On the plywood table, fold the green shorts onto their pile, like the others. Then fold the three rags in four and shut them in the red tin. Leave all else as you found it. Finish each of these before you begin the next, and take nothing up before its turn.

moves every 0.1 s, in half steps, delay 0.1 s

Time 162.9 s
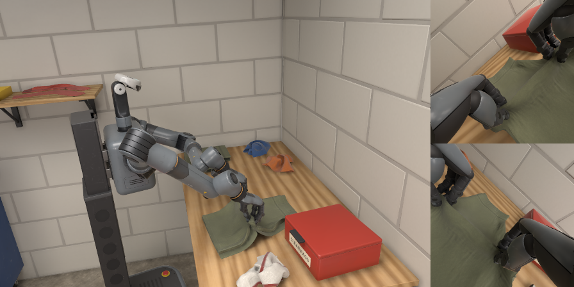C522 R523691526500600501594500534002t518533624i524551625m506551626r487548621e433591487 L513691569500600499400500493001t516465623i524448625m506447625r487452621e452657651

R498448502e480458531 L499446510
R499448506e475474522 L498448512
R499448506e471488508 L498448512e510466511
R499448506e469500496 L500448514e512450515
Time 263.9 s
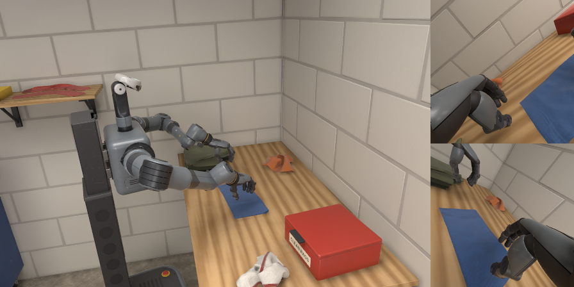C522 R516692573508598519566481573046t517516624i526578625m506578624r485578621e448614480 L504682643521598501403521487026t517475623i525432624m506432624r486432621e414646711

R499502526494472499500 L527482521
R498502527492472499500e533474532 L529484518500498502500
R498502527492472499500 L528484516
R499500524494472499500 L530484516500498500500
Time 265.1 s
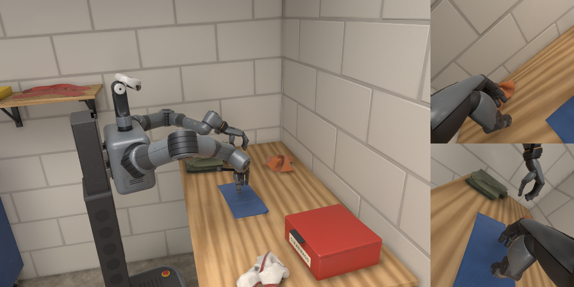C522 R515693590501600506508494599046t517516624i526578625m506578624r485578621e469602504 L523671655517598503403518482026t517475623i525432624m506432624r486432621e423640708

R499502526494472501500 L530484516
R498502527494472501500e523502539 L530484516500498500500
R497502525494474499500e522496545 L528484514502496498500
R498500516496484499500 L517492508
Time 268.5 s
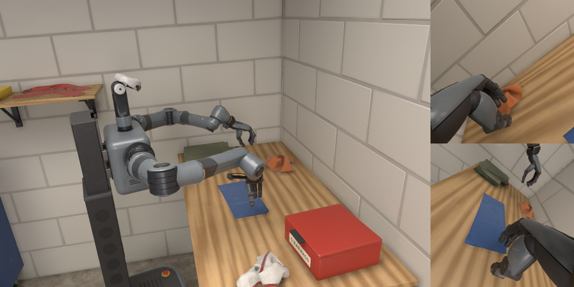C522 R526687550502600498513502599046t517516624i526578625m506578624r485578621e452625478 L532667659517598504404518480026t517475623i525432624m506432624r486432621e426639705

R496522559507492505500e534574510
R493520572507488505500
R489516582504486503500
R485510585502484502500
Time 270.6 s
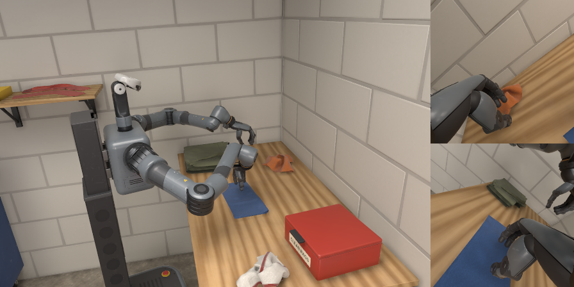C522 R516697596500600500481500598046t517516624i526578625m506578624r485578621e476653498 L532667659517598504404518480026t517475623i525432624m506432624r486432621e426639705

R500540500
R500538500
R500524500
R500508500
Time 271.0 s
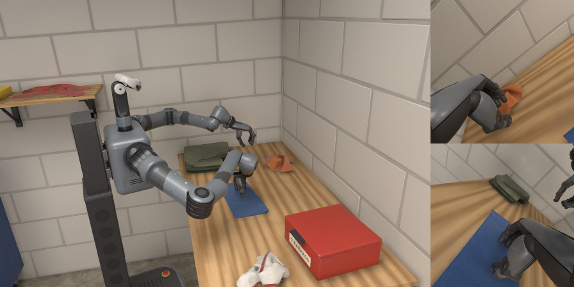C522 R516706596500600500481500598046t517516624i526578625m506578624r485578621e476656499 L532667659517598504404518480026t517475623i525432624m506432624r486432621e426639705

hold
hold
R500504500
R500510500
R500514500
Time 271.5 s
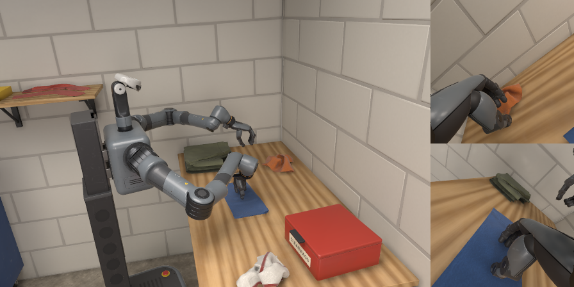C522 R516707596500600500481500598046t517516624i526578625m506578624r485578621e476657499 L532667659517598504404518480026t517475623i525432624m506432624r486432621e426639705

R500512500
R498512500
R498512500
hold
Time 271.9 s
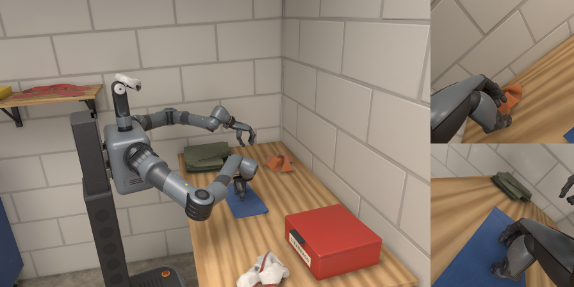C522 R516709596500600500481500598046t517515624i526578625m506578624r485578621e475658499 L532667659517598504404518480026t517475623i525432624m506432624r486432621e426639705

R500504498
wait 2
Rt500506500i500495500m500495500r500495500
hold
Rt500506500r500495500
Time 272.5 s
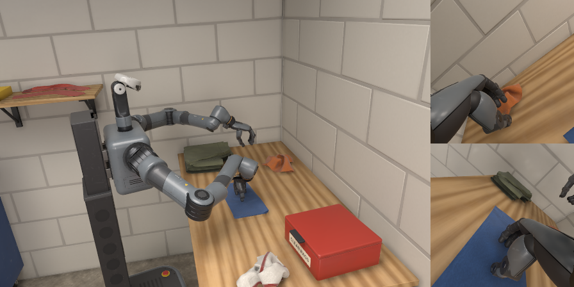C522 R516709596500600500481500598041t517518624i526575625m506575624r485575621e475658499 L532667659517598504404518480026t517475623i525432624m506432624r486432621e426639705

Rt500505500i500495500m500495500r500494500
Rt500505500i500495500m500495500r501494500
Ri500495500m500495500r501494500
Rt500505500i500495500m500495500r501494500
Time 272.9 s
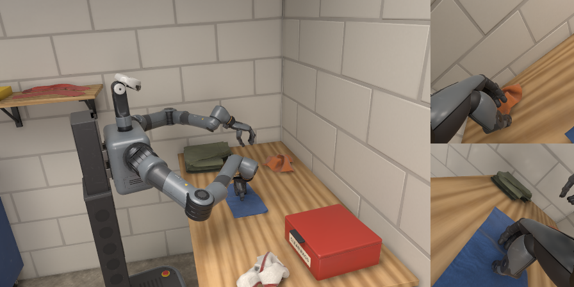C522 R516709596500600500481500598032t517521624i526570625m506569624r486568621e475658499 L532667659517598504404518480026t517475623i525432624m506432624r486432621e426639705

Rt500505500i500495500m500495500r501494500
Rt500506500i499494500m500495500r501494500
Rt500506500i499494500m500495500r501494500
Rt501507499i499494499m500495500r501494500
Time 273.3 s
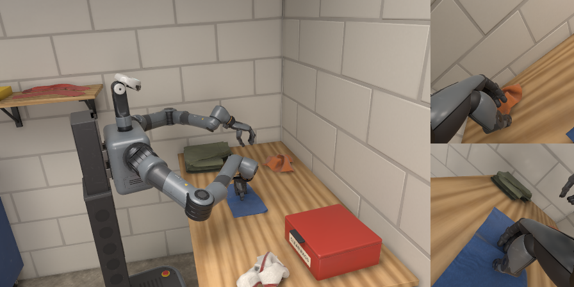C522 R516709596500600500481500598023t516525624i525565625m506563624r486561621e475658499 L532667659517598504404518480026t517475623i525432624m506432624r486432621e426639705

Rt501507499i499493499m500495500r501494500
Rt501507500i499494500m500495500r501494499
Rm500495500r501494499
Rt500505500i500495500m500495500r501494500
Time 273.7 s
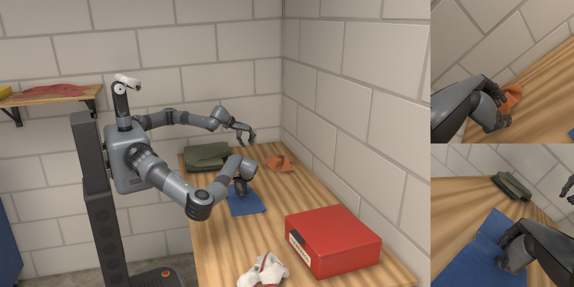C522 R516709596500600500481500598011t517531624i525559625m506557625r487553621e475658499 L532667659517598504404518480026t517475623i525432624m506432624r486432621e426639705

Rt500507500i499493500m500495500
Rt500507500m500495500r500496500
Rt500508499i499492499m500495500
Rt501508499i499492498m500494500
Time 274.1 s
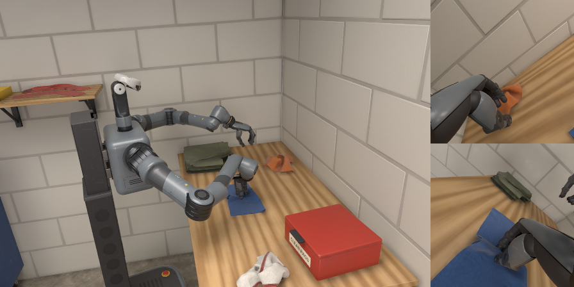C522 R516709596500600500481500598003t516534625i524555626m506553625r487548621e475658499 L531667659517598504404518480026t517475623i525432624m506432624r486432621e426639705

Rt501513496i499491497m500497498
Rt504529489i499484493m500492495
Rt506542479i498477489m500488493
Rt507544476i498474487m500486492
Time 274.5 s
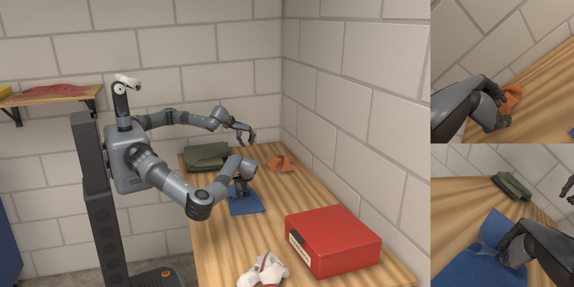C522 R516709596500600500481500598000t516538624i524551625m506553625r487548621e475658499 L532667659517598504404518480026t517475623i525432624m506432624r486432621e426639705

hold
Rm500485492
hold
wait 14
R500472500
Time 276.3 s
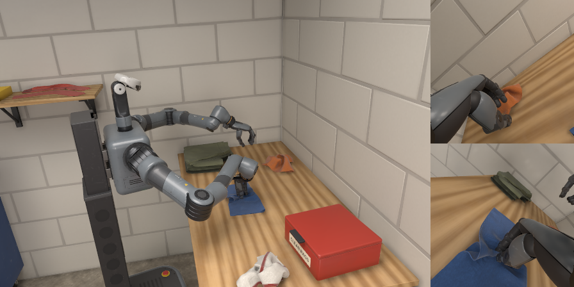C522 R516709596500600500481500598000t514538624i524549625m506553626r487548621e475658499 L532667659517598504404518480026t517475623i525432624m506432624r486432621e426639705

R498440500
R500422500
R500418498
R502420498502504500500e505464493
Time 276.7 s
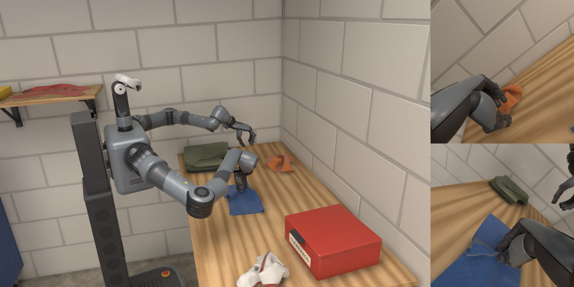C522 R516697596500600500481500598000t513539624i524549625m506553626r487548621e477652498 L532667659517598504404517480026t517475623i525432624m506432624r486432621e426639705

R506422497504508499500e503464492
R510424497504516501500e501468492
R515424494504522501500e496468486
R519424491504524501500
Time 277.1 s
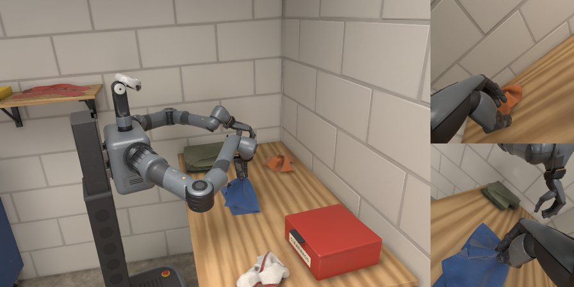C522 R518680596500600502489498599000t513539624i524549625m506553626r487548621e477645496 L532667659517598504404517480026t517475623i525432624m506432624r486432621e426639705

R519428491506524501500
R521448491506526499500
R523468493506526497500
R525484493504526497500
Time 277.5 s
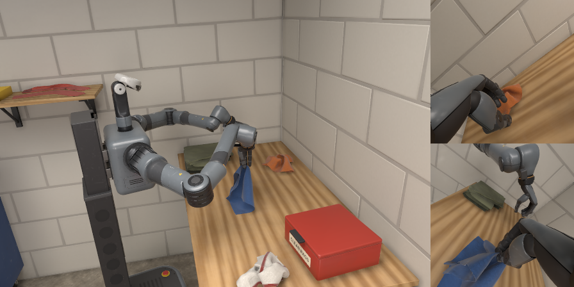C522 R522667594501600506508494599000t513539624i524549625m506553626r487548621e475640493 L532667659517598504404518480026t517475623i525432624m506432624r486432621e426639705

R525492493504526499500
R525496493506526499500
R526496495506526497500
R527496494503528496500
